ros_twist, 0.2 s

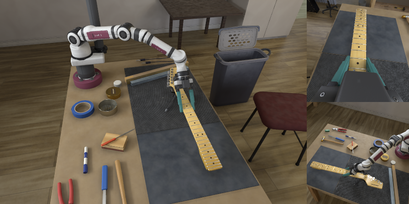R 454 482 939, 64 2 -77, 4 -100 1, 48. Camera 1149 178 1637, -74 15 -66, 20 98 0

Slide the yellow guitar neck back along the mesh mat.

twist: {linear: {x: 0.004, y: 0.018, z: -0.027}, angular: {x: -0.01, y: 0.18, z: 0.16}}
gripper: {position: 0.038}
